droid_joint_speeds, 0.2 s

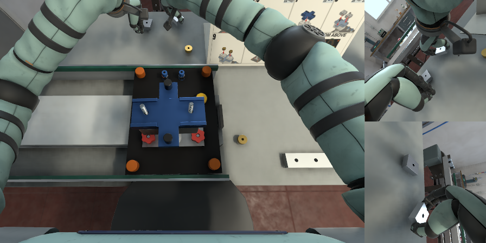R joints 92 16 -61 50 59 -67 28, 732 22 30, 27 -30 -91, 76 65 1, 35, tips 13 17 104, 19 65 105, 6 64 105. L joints 67 40 -32 102 74 -111 80, 616 128 79, 0 0 -100, -99 13 0, 0, tips 12 -37 100, 19 -39 104, 4 -40 104. Torso joints 138. Base. Head 0 54. Camera 202 1 436, 34 0 -94, 0 -100 0

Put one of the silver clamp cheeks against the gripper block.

[0.22, 0.11, 0.19, 0.16, 0.26, -0.40, 0.01, 0.75, -0.007, -0.017, 0.004, 0.003, 0.010, 0.002, 0.001, 0.009, 0.002, 0.00, 0.00, 0.00, 0.00, 0.00, 0.00, 0.00, 1.00, -0.009, 0.054, 0.021, 0.014, -0.032, 0.014, 0.004, -0.030, 0.014, 0.000, 0.000, 0.000, 0.00, 0.00, 0.00]
